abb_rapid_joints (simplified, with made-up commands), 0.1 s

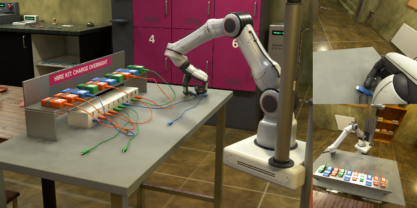R joints 3 32 86 -65 89 107, 662 -180 818, 16 -9 -98, -46 -89 0, 7, tips 25 46 155, 25 87 157, 9 62 105, -14 57 94, -31 55 85. Torso joints 360. Base. Camera -797 1453 1401, 70 -66 -28, -68 -73 0
MoveAbsJ [2.9,32.3,85.6,-65.3,89.0,106.8], v10, fine, tool0;
g_MoveTo 6.9;
Set_thumb [24.5,46.4,154.7];
Set_index [25.0,87.4,157.0];
Set_middle [9.1,61.9,105.1];
Set_ring [-14.1,57.0,93.5];
Set_little [-30.6,55.2,84.7];
Set_torso [359.9];
Set_base [0.0,0.0,0.0];

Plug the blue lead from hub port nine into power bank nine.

MoveAbsJ [2.9,32.4,85.6,-65.2,89.1,106.9], v20, fine, tool0;
g_MoveTo 5.6;
Set_thumb [24.5,47.6,154.7];
Set_index [25.0,85.4,156.9];
Set_middle [8.3,61.5,104.9];
Set_ring [-14.2,57.0,93.5];
Set_little [-30.3,55.2,84.9];
